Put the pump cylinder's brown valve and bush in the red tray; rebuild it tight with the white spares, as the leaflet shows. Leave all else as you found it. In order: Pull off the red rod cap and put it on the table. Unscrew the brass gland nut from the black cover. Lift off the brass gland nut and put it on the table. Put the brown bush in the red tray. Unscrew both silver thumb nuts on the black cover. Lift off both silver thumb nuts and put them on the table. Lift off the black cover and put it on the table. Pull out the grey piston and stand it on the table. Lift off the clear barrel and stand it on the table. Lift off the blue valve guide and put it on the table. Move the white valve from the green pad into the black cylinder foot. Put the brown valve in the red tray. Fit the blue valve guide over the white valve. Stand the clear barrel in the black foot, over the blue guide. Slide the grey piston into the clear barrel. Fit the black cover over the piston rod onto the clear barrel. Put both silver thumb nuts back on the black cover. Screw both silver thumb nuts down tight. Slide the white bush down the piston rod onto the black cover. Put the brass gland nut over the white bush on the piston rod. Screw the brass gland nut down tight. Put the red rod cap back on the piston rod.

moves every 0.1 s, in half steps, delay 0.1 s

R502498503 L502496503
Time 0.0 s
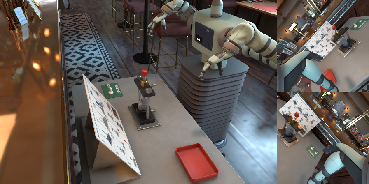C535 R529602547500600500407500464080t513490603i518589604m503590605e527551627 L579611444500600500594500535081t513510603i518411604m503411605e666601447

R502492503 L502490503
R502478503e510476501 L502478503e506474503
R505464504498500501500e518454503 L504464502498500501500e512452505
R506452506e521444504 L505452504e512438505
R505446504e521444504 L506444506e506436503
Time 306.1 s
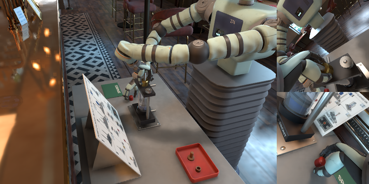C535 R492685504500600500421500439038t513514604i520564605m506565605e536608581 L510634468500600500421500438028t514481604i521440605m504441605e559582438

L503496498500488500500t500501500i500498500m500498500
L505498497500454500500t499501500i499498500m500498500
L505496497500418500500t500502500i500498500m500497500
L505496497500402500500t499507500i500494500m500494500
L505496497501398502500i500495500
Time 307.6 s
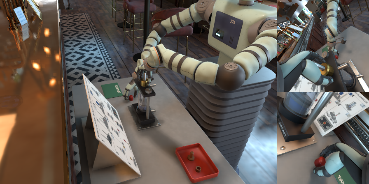C535 R492685504500600500421500439038t513514604i520564605m506565605e536608581 L510634467500600500561500421044t513489605i520432606m505432606e576586399

hold
hold
L503498501
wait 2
L503496501
Lt500495500i500505500m500506500
hold
Lt500495500i500505500m500506500
Lt500495500i500506500m500506500
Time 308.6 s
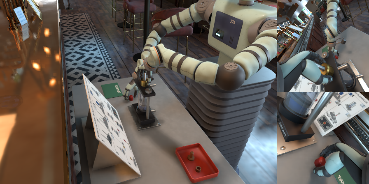C535 R493685504500600500421500439038t513514604i520564605m506565605e536608581 L510634468500600500561500421036t513485605i520436606m505437606e576586399

Lt500496500i500506500m500506500
Lt500498500i500506500m500501500
L504498500500502500500t500494499i500503499m500504498
Lt501483496i499507498m500508497
L503498498498504501500t502475492i498511496m499513495
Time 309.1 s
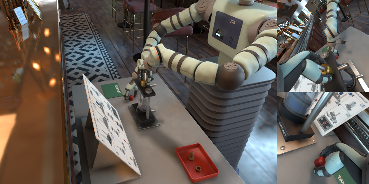C535 R492685504500600500421500439038t513514604i520564605m506565605e536608581 L510634468500600500561500421030t513483605i520441606m505439606e576586399

Lt502481495i499509498m500511497
L503496501500520500500
L503496501500550500500m500511496
L502498499500568500500t500482495
L502498499500572500500t500481494i498510497
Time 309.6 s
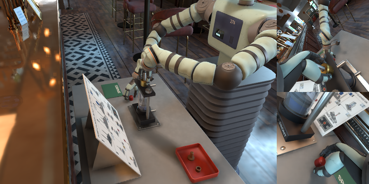C535 R492685504500600500421500439038t513514604i520564605m506565605e536608581 L510634468500600500538500407028t515481605i520441605m505440605e575587400

L503496501500558500500t499478493i498511497m500512496
L503496501500528500500t498476492i498513497m500513496
Lt497478493i499511497m500511496
Lt496476492i499513497m500512496
Lt496475491i499513496
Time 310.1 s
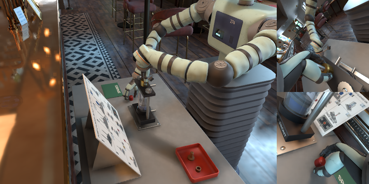C535 R492685504500600500421500439038t513514604i520564605m506565605e536608581 L510634468500600500506500400027t517481604i519441605m505441605e571588407

L503496501500508500500
L503496501500522500500
L503496501500532500500t495474491
L503496501500536500500
L503496501500528500500
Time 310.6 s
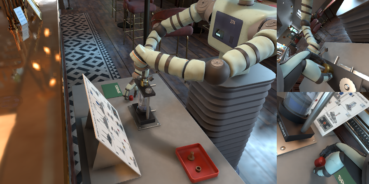C535 R492685504500600500421500439038t513514604i520564605m506565605e536608581 L510634468500600500489500401027t516481604i520441605m504441605e569588410

hold
hold
L502496499498516501500t493475491
L502496499500530500500
L503496501500536500500
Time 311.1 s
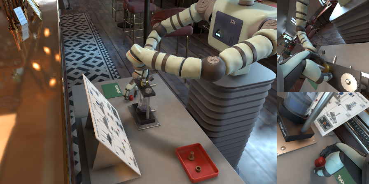C535 R493685504500600500421500439038t513514604i520564605m506565605e536608581 L510634468500600500473500404027t517481604i520441605m504441605e567588414

L501496502499534503500
L501496502500520500500t491475491i499511497m501513495
L500496500500508500500
Lt488475491
hold
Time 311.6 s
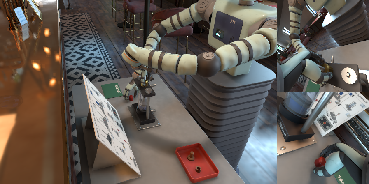C535 R493685504500600500421500439038t513514604i520564605m506565605e536608581 L510634467500600501456501410026t518480604i521442605m504441605e564586420

L503498501500500500500
hold
Lt487475491
hold
Rt500502500i500498500m500499500 Lt489479493i499509498m501512496
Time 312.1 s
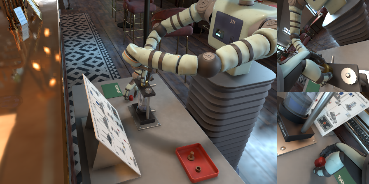C535 R493685504500600500421500439038t513514604i520564605m506565605e536608581 L510634467500600501457501410026t517480604i521443605m504441605e564587420

Rt500506500i500495500m500495500 Lt495491498i499503499m501505498
Ri500495500 Lt501500500i500499500m500499500
Rt500505500i500495500m500495500 Lt500501500i500498500
Rt500504500i500495500m500495500 Lt499501500i500498500m500498500
Rt500504500i500495500m500495500 Lt499502500i500498500m500498500
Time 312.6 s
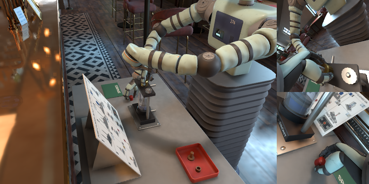C535 R492685504500600500421500439026t513520604i520559605m506560605e536608581 L510634468500600501456501410030t519483604i521441605m504439605e564587420

Rt500504500i500495500m500495500 Lt498504500i500496500m500496500
Rt500504500i500495500m500495500 Lt496509500i500491500m500492500
Rt500502500i500498500m500499500 Lt495508500m501493500
Rt501512496i499495498m499496498 Lt496504500i499495501m501496500
Rt502521493i498491497m499492496
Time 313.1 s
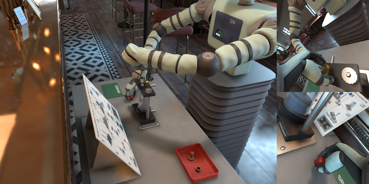C535 R492685504500600500421500439020t513522605i520554606m506555606e536608581 L510634468500600501456501410047t515491605i521432605m505431606e564587420

Rt502524491i498489496m499490495 Li499500500
Rt502522492
Rt502522492i498487496m500489496
Lt499500500i500499500
hold
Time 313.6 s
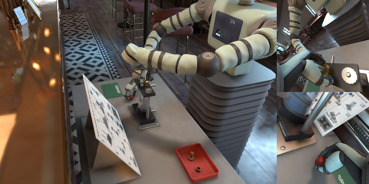C535 R492685504500600500421500439017t513525604i520554605m505555605e536608581 L510634468500600501456501410047t513491604i520432605m505431606e564587420

hold
R502488499 L502476499498502501500
R502478499 L500452500
R503464501 L503432501500494500500
R504450500 L505420497500486500500
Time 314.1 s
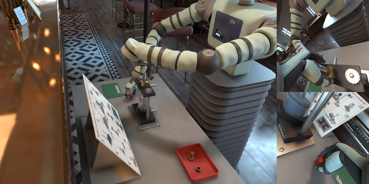C535 R492682504500600500421500439017t513525604i520553605m505554605e535607582 L510627468500600500456500410047t513491604i520431605m505431606e563584420

R503430498 L508412486500476500500
R503414498 L513410471502468499500
R503404498502498499500 L523432445502460499500
R504398495e479438512 L532460421502454499500
R506394490e480438505 L539488408502454499500
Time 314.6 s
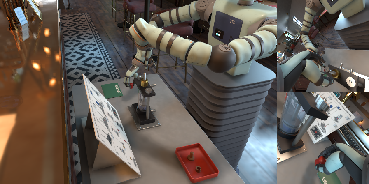C535 R493660505500600500421500438017t513525604i520553605m505554605e532597587 L513607459499600500484500401048t513491604i520431605m505431606e569574406

R509396483e481442499 L538508403500456500500
R513400474e481448488 L538516403499458498500
R518406464e480452477 L538518406501458497500
R524412454 L537518409502458499500
R529420443 L534516412500460500500e579494453
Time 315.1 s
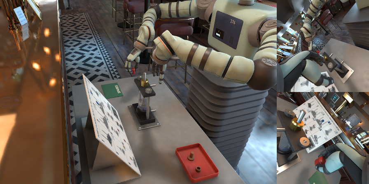C535 R496634497500600500421500438017t513525604i520553605m505554605e527581586 L523610433500600500526500404048t513491604i520431605m505431606e591575383

R532426432 L527512428500468500500
R535434429 L522508450499478498500
R535442429 L511504475
R533450434 L504500495500498500500
R528464444
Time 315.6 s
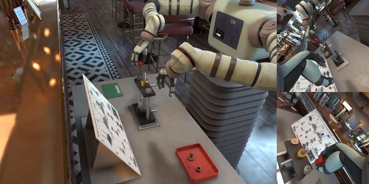C535 R505616478500600501421501438017t513525604i520553605m505554605e521572570 L529613418500600500547500412048t513491604i520431605m505431606e606574375

R524480454
R519492466
R515500477498500501500
R510506489
R505510497
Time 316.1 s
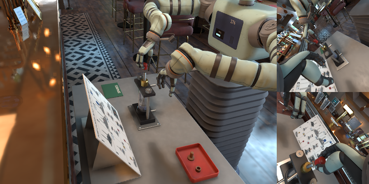C535 R510613468500600500421500438017t513525604i520553605m505554605e520569557 L529613418500600500547500412048t513491604i520431605m505431606e606574375

R503510501
R502506503
R502502503
R501500502
hold
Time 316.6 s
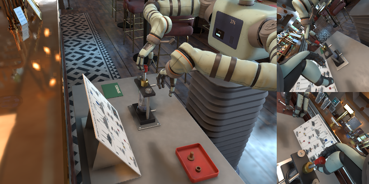C535 R510616467500600500421500438017t513525604i520553605m505554605e520571557 L529613418500600500547500412048t513491604i520431605m505431606e606574375

R502498503
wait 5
R500496504 L500496504
hold
hold
R502498503
